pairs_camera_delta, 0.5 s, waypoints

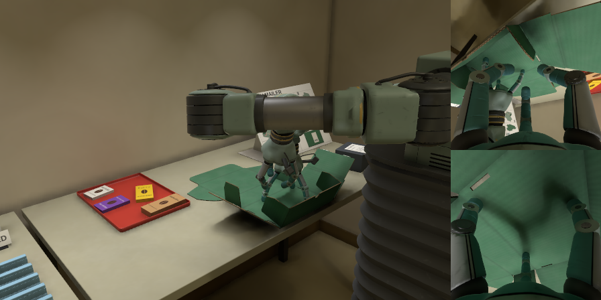R 207 150 1279, 3 94 33, -33 32 -89, 142, tips 0 -82 146, 69 40 147, -71 41 146. L 136 86 1094, -6 78 63, -78 36 -52, 46, tips 0 31 146, 27 -15 147, -27 -16 146. Base. Camera 1367, -3 -94 -33

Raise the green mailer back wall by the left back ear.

R: position x=+3 y=+9 z=+4 rotation rx=+0.5 ry=-0.3 rz=+0.0 grip=-11 thumb thumb_x=+0 thumb_y=+4 thumb_z=+2 index index_x=-2 index_y=-3 index_z=+2 middle middle_x=+4 middle_y=-4 middle_z=+2 | L: position x=-87 y=-11 z=+89 rotation rx=-1.1 ry=-1.0 rz=+1.2 grip=+1 thumb thumb_x=+0 thumb_y=+0 thumb_z=+0 index index_x=+0 index_y=+0 index_z=+0 middle middle_x=+0 middle_y=+0 middle_z=+0 | base forward=+0 left=+0 turn_left=+0.0
